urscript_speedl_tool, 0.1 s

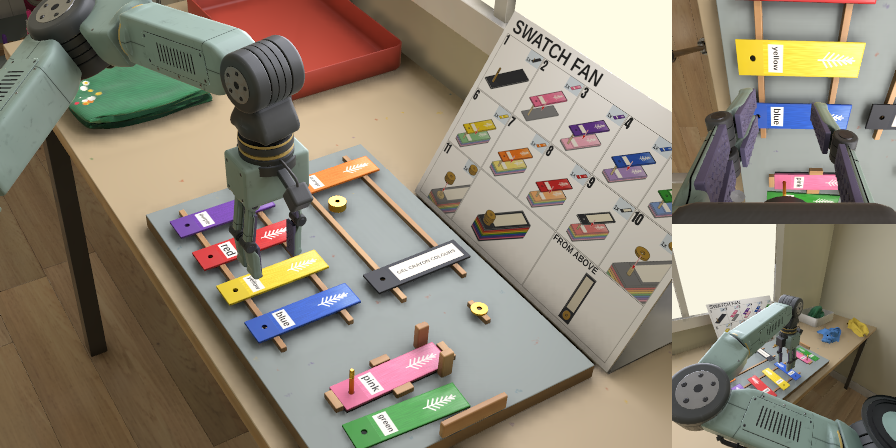R -70 790 921, 1 100 -1, 85 -1 52, 49. Base. Camera 903, 1 63 78, 100 -1 0

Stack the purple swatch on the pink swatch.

speedl(in_tool([0.198, -0.079, 0.021, -0.01, 0.01, 1.78]), a=5)
rq_move(151)
set_base([0.000, 0.000, 0.00])
